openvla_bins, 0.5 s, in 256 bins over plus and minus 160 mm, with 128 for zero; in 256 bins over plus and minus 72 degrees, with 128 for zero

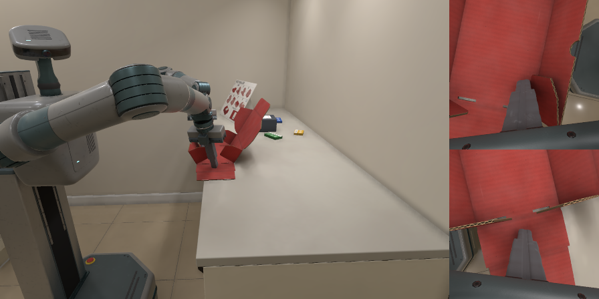R -39 57 1014, 18 80 57, 94 3 -33, 0. L -100 -19 1218, 3 100 8, -92 7 -39, 0. Base. Camera 1274, -2 -94 -34

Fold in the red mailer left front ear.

128 128 128 128 128 128 1 142 113 150 128 130 122 0 128 128 128
